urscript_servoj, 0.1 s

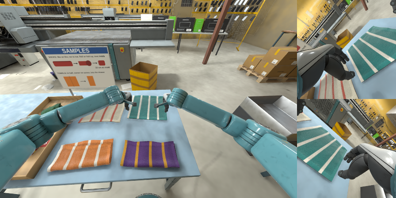R joints 63 27 -66 98 23 -81 63, 576 -107 929, 10 0 -99, 99 -3 10, 41, tips 15 19 125, 21 75 126, 4 75 125. L joints 68 31 -71 96 30 -72 60, 590 125 929, 10 0 -100, -99 6 -10, 40, tips 15 -19 124, 21 -75 125, 4 -75 125. Torso joints 322. Base. Head 0 42. Camera 147 0 1384, 74 0 -67, 0 -100 0
servoj([1.0975, 0.4662, -1.1481, 1.7151, 0.4031, -1.4083, 1.1079]) # right
rq_move(147) # right
set_thumb([0.015, 0.019, 0.125]) # right
set_index([0.021, 0.075, 0.126]) # right
set_middle([0.004, 0.075, 0.125]) # right
servoj([1.1861, 0.5457, -1.2400, 1.6755, 0.5211, -1.2590, 1.0514]) # left
rq_move(148) # left
set_thumb([0.015, -0.019, 0.124]) # left
set_index([0.021, -0.075, 0.125]) # left
set_middle([0.004, -0.075, 0.125]) # left
set_torso([0.322])
set_base([0.000, 0.000, 0.0000])
set_head([-0.0011, 0.7346])

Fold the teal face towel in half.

servoj([1.0746, 0.4810, -1.1459, 1.7908, 0.4093, -1.4874, 1.1384]) # right
servoj([1.1633, 0.5812, -1.2332, 1.7609, 0.5357, -1.3169, 1.0786]) # left
rq_move(149) # left
set_thumb([0.015, -0.020, 0.124]) # left
set_head([0.0007, 0.7328])
